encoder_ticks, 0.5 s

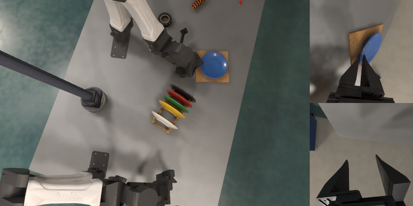R joints 3 -38 155 1 91 -17, 359 -301 101, 88 3 -47, -17 95 -26, 75. L joints 26 -1 151 -17 104 -76, 411 221 24, 75 -9 -66, 65 -6 75, 10. Camera 270 -158 950, -3 19 -98, 99 14 0
2076,1621,3814,2055,3078,1853,75,2343,2033,3769,1850,3232,1183,10

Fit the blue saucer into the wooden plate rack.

2076,1621,3814,2055,3078,1853,75,2337,1996,3741,1911,3224,1176,0
